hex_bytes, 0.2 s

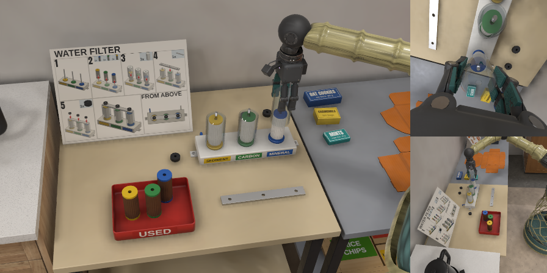R 254 935 1132, 1 100 0, -17 1 99, 56. Camera 1132, 2 70 72, 100 -2 0

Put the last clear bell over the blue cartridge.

8037FA95B80080080095F
